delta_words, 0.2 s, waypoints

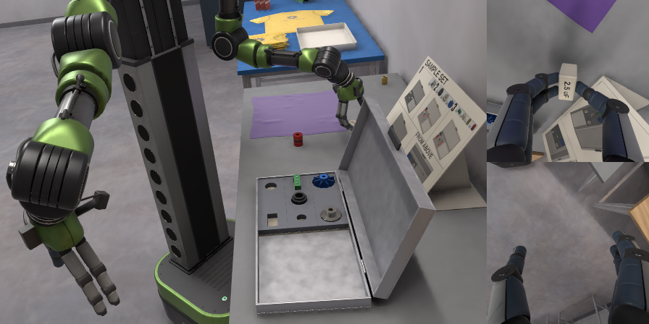R -319 492 493, 0 100 0, 74 0 -67, 126, tips 0 -75 146, 12 74 147, -12 74 147. L 283 714 1310, 8 98 -19, 92 0 39, 18, tips 0 17 144, 12 -18 146, -12 -18 146. Base. Camera 778, -6 53 85, 99 12 0

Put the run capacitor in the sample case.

R right 0 tipaway 0 L left 42 up 31 near 48 cw 3 close 15t500477489i500522491m500522491 B500500500
